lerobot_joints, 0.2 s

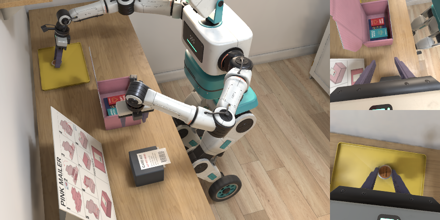R joints 94 30 -108 31 -77 67 5, 706 -406 21, 31 -3 -95, -8 -100 0, 50. L joints 91 51 -70 84 -72 99 -57, 499 239 147, -3 -38 -93, -100 8 0, 70. Torso joints 267. Base. Camera 748 1175 1199, -26 -65 -72, -93 37 1
{"right_j1.pos": 94.3, "right_j2.pos": 30.2, "right_j3.pos": -107.5, "right_j4.pos": 31.4, "right_j5.pos": -76.5, "right_j6.pos": 67.3, "right_j7.pos": 5.3, "right_grip.pos": 39, "left_j1.pos": 91.2, "left_j2.pos": 51.1, "left_j3.pos": -70.4, "left_j4.pos": 83.8, "left_j5.pos": -71.6, "left_j6.pos": 99.1, "left_j7.pos": -57.0, "left_grip.pos": 55, "t1.pos": 267.1, "forward.pos": 0.0, "left.pos": 0.0, "turn_left.pos": 0.0}

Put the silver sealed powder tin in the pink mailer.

{"right_j1.pos": 94.5, "right_j2.pos": 29.9, "right_j3.pos": -107.4, "right_j4.pos": 31.0, "right_j5.pos": -76.5, "right_j6.pos": 67.6, "right_j7.pos": 5.1, "right_grip.pos": 31, "left_j1.pos": 91.2, "left_j2.pos": 51.1, "left_j3.pos": -70.4, "left_j4.pos": 83.8, "left_j5.pos": -71.6, "left_j6.pos": 99.1, "left_j7.pos": -57.0, "left_grip.pos": 55, "t1.pos": 267.1, "forward.pos": 0.0, "left.pos": -0.1, "turn_left.pos": 0.0}
